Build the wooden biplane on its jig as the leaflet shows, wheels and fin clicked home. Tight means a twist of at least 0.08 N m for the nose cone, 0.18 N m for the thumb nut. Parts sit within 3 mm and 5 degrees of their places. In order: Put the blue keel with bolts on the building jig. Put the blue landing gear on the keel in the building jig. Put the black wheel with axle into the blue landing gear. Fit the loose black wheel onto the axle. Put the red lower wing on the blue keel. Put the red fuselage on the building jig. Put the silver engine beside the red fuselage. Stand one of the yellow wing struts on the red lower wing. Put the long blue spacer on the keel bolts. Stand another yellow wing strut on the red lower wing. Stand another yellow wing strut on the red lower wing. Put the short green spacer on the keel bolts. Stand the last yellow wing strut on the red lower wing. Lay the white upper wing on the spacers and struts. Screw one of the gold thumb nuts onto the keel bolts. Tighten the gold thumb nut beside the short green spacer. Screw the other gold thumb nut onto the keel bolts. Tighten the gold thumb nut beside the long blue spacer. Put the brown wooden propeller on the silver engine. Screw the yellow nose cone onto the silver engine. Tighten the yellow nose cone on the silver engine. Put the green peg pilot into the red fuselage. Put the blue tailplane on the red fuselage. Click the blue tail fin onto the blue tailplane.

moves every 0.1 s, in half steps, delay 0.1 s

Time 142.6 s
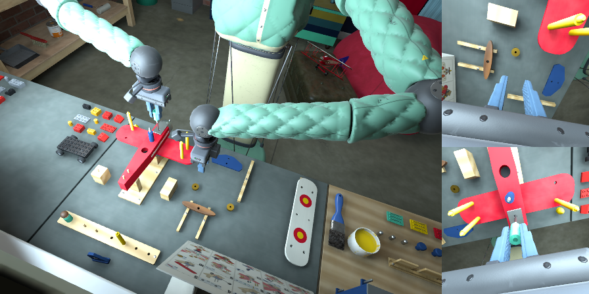C552 R454661412500600500406500535017e360596496 L499674370500600500535500594028e617577355

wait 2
R503496501
R503500501
R503516501
R503536501
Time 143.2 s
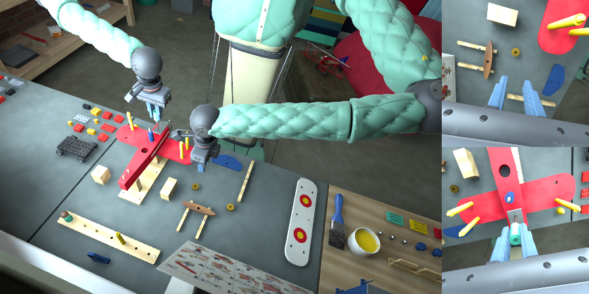C552 R454662413500600500406500535017e360596496 L499674370500600500535500594028e617577355

R503548501
R503548501
R503540503
R503528501
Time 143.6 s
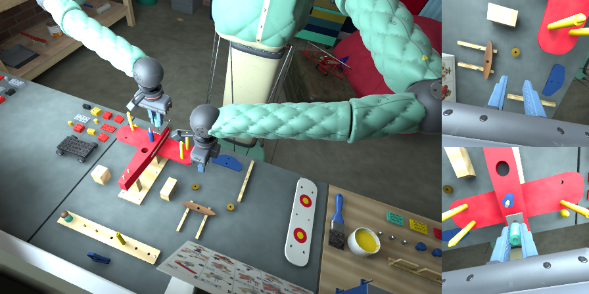C552 R454671413500600501406500535017e362600496 L499674370500600500535500594028e617577355

R503520501
R503514501
hold
hold
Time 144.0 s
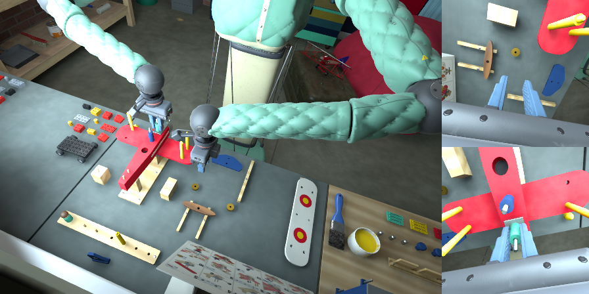C552 R454676413500600500406500535017e362602497 L499674370500600500535500594028e617577355

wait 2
R503498501500500500513 L501496502501500502540
L501496502501500502540
L503496501500500500540
L503498501500500500540
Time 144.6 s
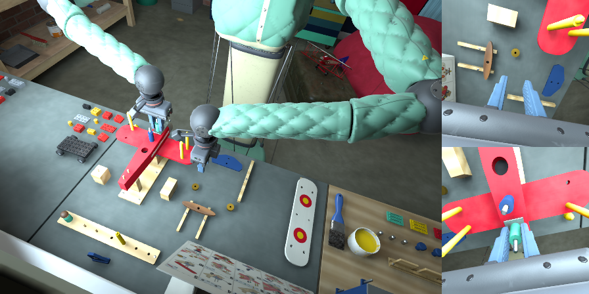C552 R454676412500600500406500535030e362602496 L498673371499600501535500594038e618578355

L503498501500500500536
hold
hold
hold
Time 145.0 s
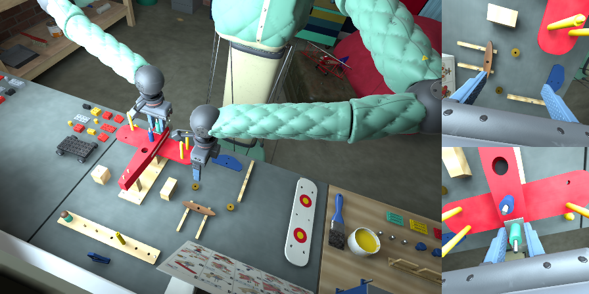C552 R454676412500600500406500535030e362602496 L498674370500600501535500594096e618578355

R503482501 L514500498500504500500
R503452501 L536508493499516503500
R502424488 L560516487500526504500
R498408466 L575520483501534506500
R493420438e504468450 L583522479501538506500
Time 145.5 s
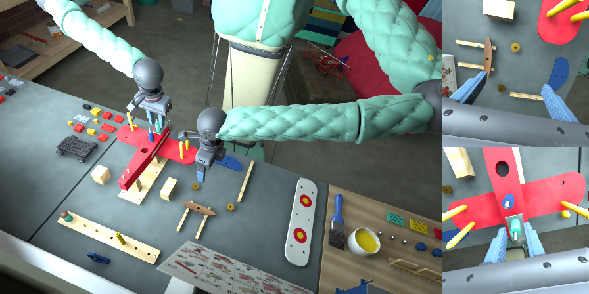C552 R454671412501600500406500535030e362599496 L503675369499600500541500591096e624578356

R488448413 L584524477501540506500
R483472396 L582524477501540506500e570494520
R482488392 L580524478501538506500e563492520
R481494391 L581522480500538504500
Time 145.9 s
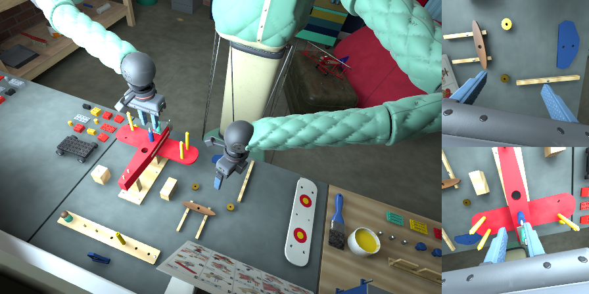C552 R452657396500600500406500535030e363595485 L521681364494600502566502575096e641577360

R482498394 L580522483498538505500
R483498392 L582522482499540507500
R484496393 L581522480499538507500
R484502393 L581522480499538507500
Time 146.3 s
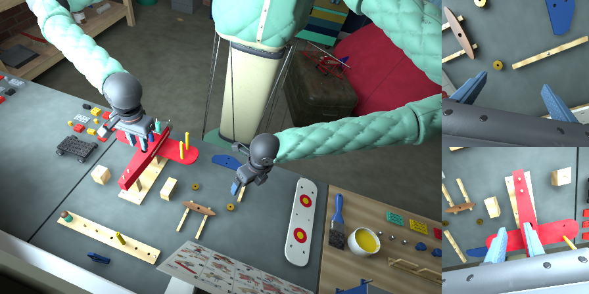C552 R448657373501600501406500535030e369595472 L537686360491599504584506553096e656575366

R481512392 L583522479496538506500e551496528
R481524397e550506424 L580522478496538506500e547492528
R480534400 L578522479496538506500e544494527
R483546405 L577522482497538508500e542496527
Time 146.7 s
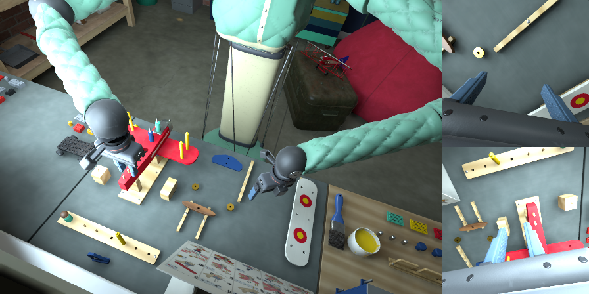C552 R444659350501600501406500535030e377596458 L554691355487599505595511528096e669573373

R483558411 L579522481494538507500
R484566418 L579522481494538507500
R482570418 L579522481494538507500
R486564428 L576520480494538507500
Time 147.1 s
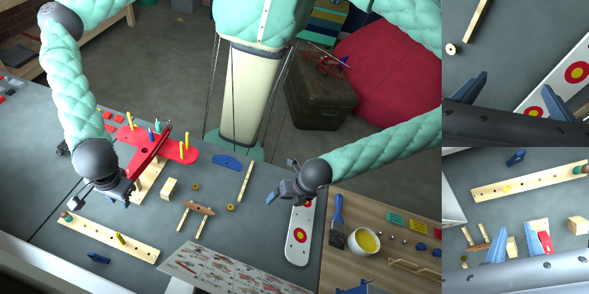C552 R441671331501600501406500535030e388599446 L570696350483598506599517501096e681572380

R489554439 L579520481494538507500
R492534462 L571518482494534507500
R495516483 L562516488496528506500
L538508492497520503500e500500500
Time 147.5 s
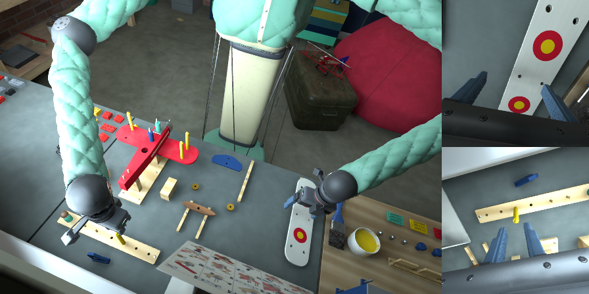C552 R439682318501600501406500535030e399603437 L586701345479598507594522475096e690572388

L519502498e492500492
R497498503498500501500
hold
hold
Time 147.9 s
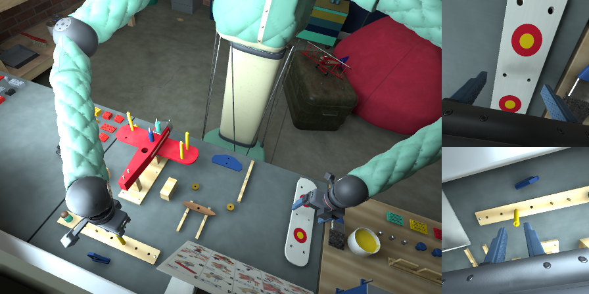C552 R438682317500600500406500535030e399604437 L591703344478597508591523466096e691572389

hold
R500498504
R498498505 L495496504
hold
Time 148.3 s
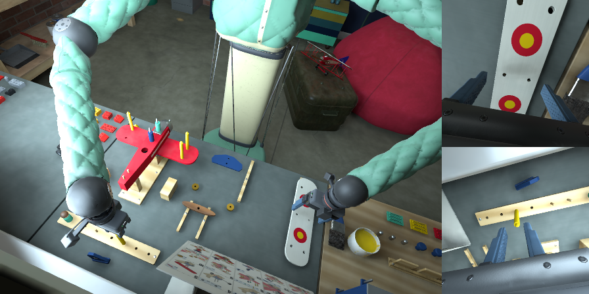C552 R438682317500600500406500535030e399604437 L592703344478597508591523466096e691572389

R497496503
hold
hold
R499518503
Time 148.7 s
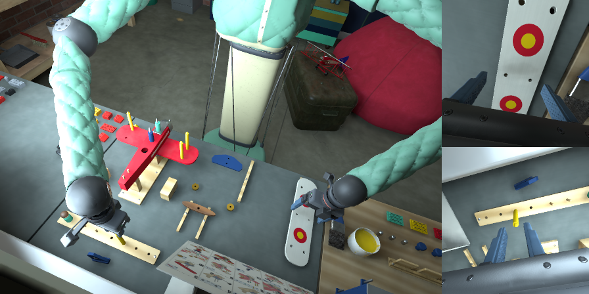C552 R438682317500600500406500535030e398604437 L591703344478597508591523466096e691572389

R500542504
R498558505
R497554503e534522483
R499544503
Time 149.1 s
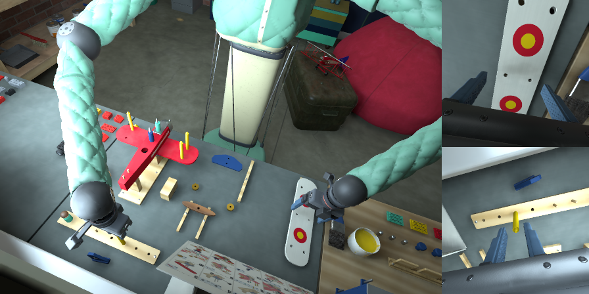C552 R438690318500600500406500535030e401607437 L591703344478597508591523466096e691572389

R499530503
R500514504 L499498503
hold
R499496503
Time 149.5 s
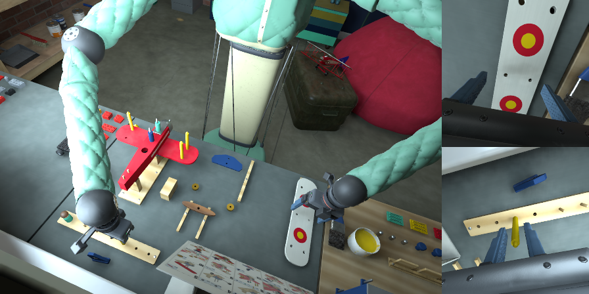C552 R438697317500600500406500535030e403609436 L591703344478597508591523466096e691572389

hold
R499496503500500500470
R499496503
hold
hold
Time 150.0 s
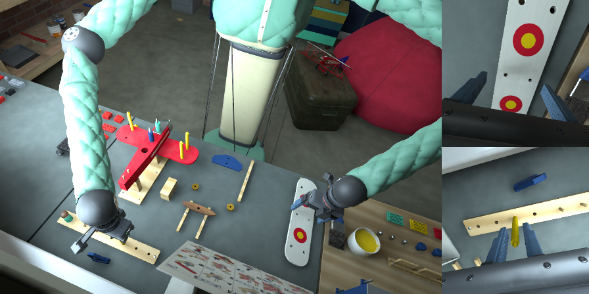C552 R438697318500600500406500535016e403609436 L591703344478597508591523466096e691572389

R499492503
R498464505
R491434510
R466422532
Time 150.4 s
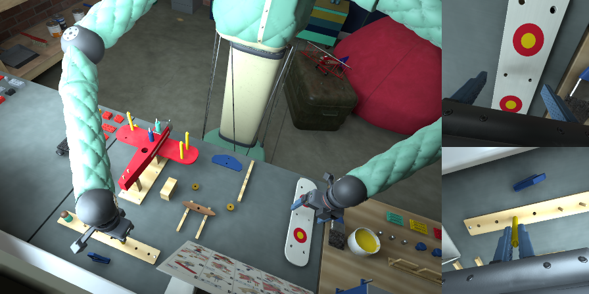C552 R438696318500600500406500535011e402609437 L591703344478597508591523466096e691572389

R440430559
R431444582
R437456595e431478567
R446468606
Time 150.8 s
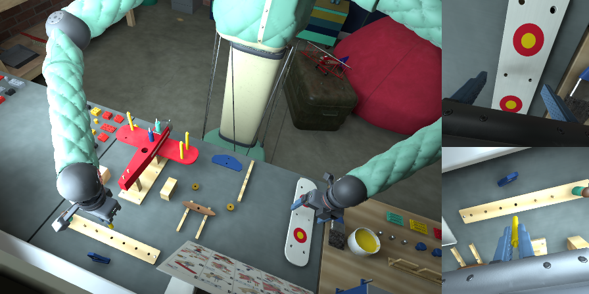C552 R429681328500600500406500535011e389603447 L591703344478597508591523466096e691572389

R457478611
R472492615
R477496617
R478500621
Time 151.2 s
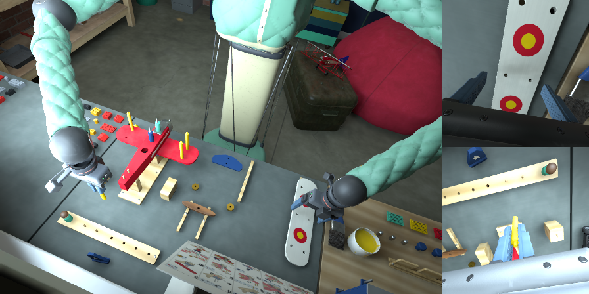C552 R420676349500600499406500535011e374599466 L591703344478597508591523467096e691572389

R477502623
R478500621e461484585
R481498622
R491492620
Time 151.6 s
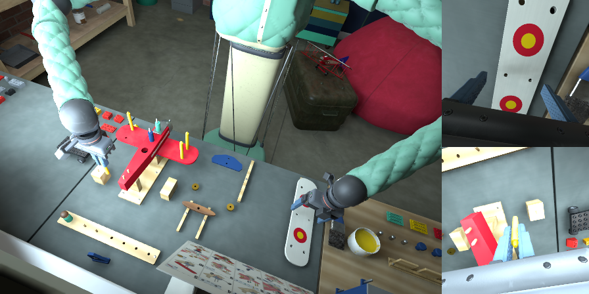C552 R416677373500600499406500535011e363597487 L591703344478597508591523466096e691572389

R502486619
R515478615
R526472611
R533470590
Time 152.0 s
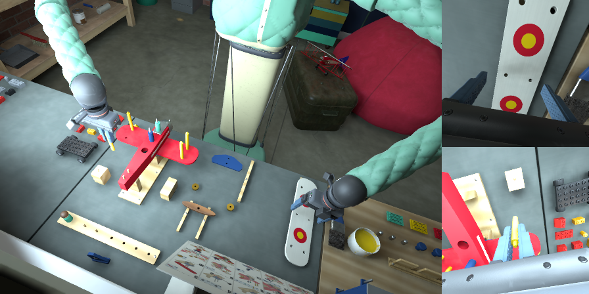C552 R416674397500600499406500535011e357592507 L591703344478597508591523466096e691572389

R531474567
R520486537
R506494515
hold
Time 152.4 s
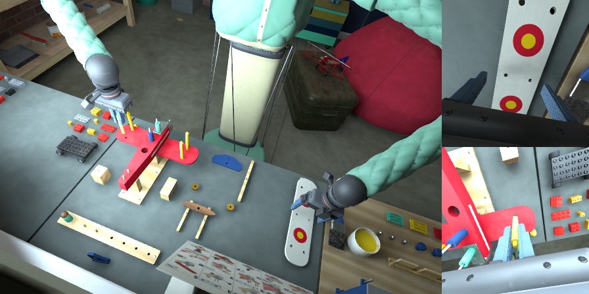C552 R422669412500600500406500535011e355589516 L591703344478597508591523466096e691572389

hold
R501514502 L499514503
R502528504 L497530503501500502500
R501530502 L497534503
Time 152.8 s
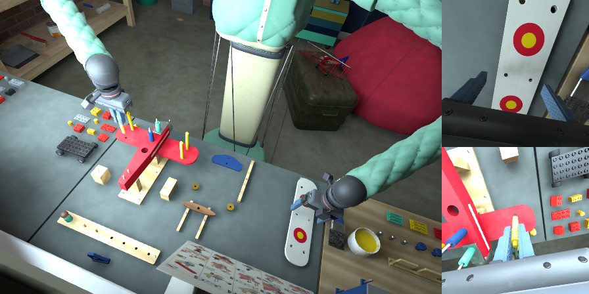C552 R422670412500600500406500535011e355589516 L591704344479597508591523466096e690572388

R500520500 L498524501
R501514502 L500514500
R499510503
R499506503
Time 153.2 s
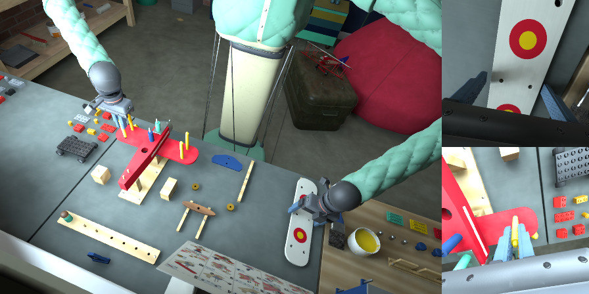C552 R422675411500600500406500535011e355592515 L590710344478597509591524467096e688575387

R499502503
R500500500
hold
hold
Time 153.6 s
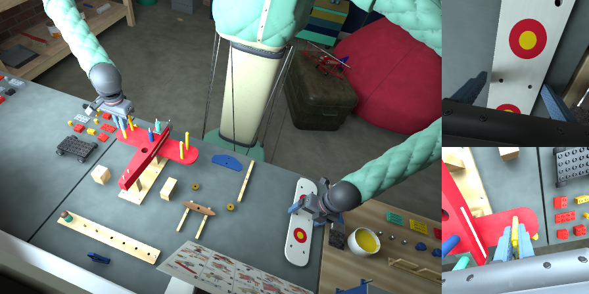C552 R422677412500600500406500535011e356592515 L590710344478597509591524467095e688575387

R502498504
hold
hold
R499498503
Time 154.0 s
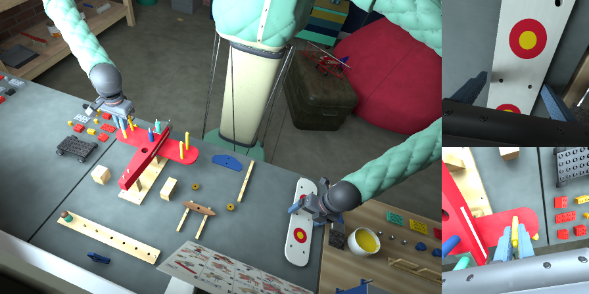C552 R422677412500600500406500535011e356592515 L590710344478597509591524467095e688575387

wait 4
R500502500
R500504500
hold
hold
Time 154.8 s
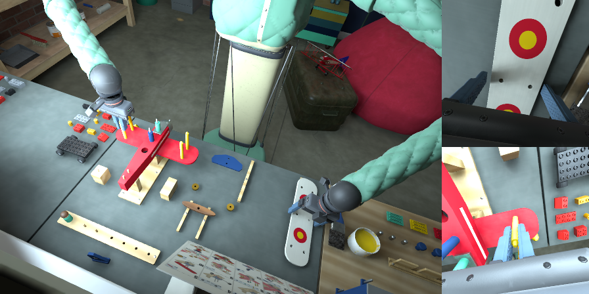C552 R422678411500600500406500535011e356593515 L590710344478597509591524467095e688575387

hold
R501498502501498502517 L499498503498502501460
L499498503498502501460
R501498502500500500500 L499498503500500500460
L499498503500500500460
